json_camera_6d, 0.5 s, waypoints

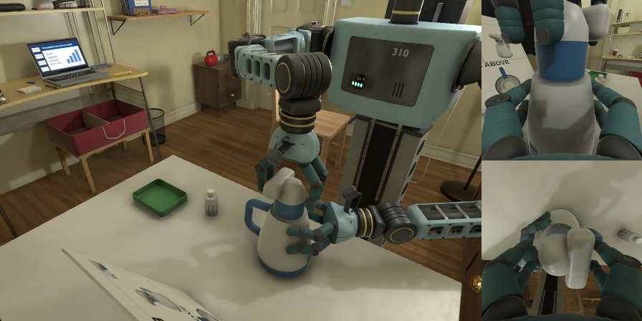R 95 56 556, 0 85 52, -84 -28 46, 86, tips 19 -51 131, 19 51 131, -19 51 131, -19 -50 131. L 102 130 596, -100 0 0, 0 -52 86, 69, tips 18 42 131, 19 -44 131, -19 -56 131, -19 55 132. Base. Camera 522, 1 -85 -52
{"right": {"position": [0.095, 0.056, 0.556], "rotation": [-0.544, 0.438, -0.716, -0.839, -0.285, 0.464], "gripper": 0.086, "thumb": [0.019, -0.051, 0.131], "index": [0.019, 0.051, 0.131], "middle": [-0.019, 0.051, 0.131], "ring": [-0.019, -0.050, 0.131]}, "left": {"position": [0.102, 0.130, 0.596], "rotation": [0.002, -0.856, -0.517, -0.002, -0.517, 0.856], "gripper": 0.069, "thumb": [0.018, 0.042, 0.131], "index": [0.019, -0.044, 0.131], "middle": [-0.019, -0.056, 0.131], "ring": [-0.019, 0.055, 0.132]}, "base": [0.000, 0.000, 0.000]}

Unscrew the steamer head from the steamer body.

{"right": {"position": [0.096, 0.038, 0.545], "rotation": [-0.559, 0.434, -0.707, -0.829, -0.293, 0.476], "gripper": 0.084, "thumb": [0.019, -0.050, 0.131], "index": [0.019, 0.051, 0.131], "middle": [-0.019, 0.050, 0.131], "ring": [-0.019, -0.050, 0.131]}, "left": {"position": [0.104, 0.130, 0.597], "rotation": [0.005, -0.855, -0.518, 0.001, -0.518, 0.855], "gripper": 0.055, "thumb": [0.019, 0.016, 0.127], "index": [0.019, -0.003, 0.122], "middle": [-0.019, -0.013, 0.129], "ring": [-0.019, 0.013, 0.129]}, "base": [0.000, 0.000, 0.000]}
